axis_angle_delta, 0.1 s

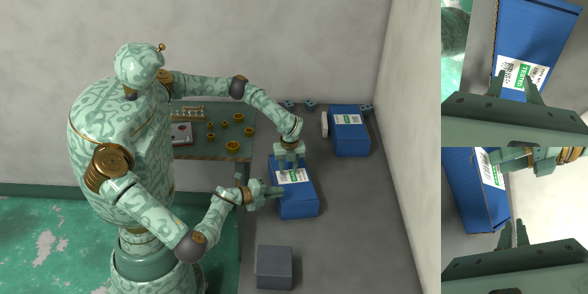R 534 49 136, 84 50 -21, 18 10 98, 10. L 552 199 110, 0 1 -100, 96 28 1, 40. Base. Camera 612 -1085 1222, -19 77 -61, 98 20 -5

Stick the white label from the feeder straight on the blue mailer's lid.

right position: 0.0 0.0 0.0; rotation: -0.35 -0.37 -0.86 0.1
left position: -1.1 3.4 3.1; rotation: 0.17 0.98 -0.13 0.1
base: 0.0 0.0 0.0
